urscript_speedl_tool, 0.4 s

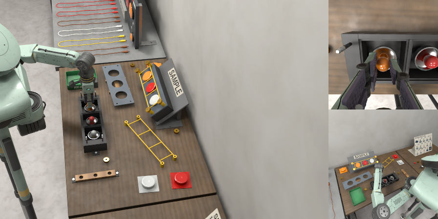R -285 1354 1424, 0 100 0, 22 0 -97, 22. Base. Camera 1423, 4 70 72, 100 -6 0

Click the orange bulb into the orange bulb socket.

speedl(in_tool([0.001, 0.001, 0.048, 0.00, 0.00, 0.00]), a=5)
rq_move(224)
set_base([0.000, 0.000, 0.000])
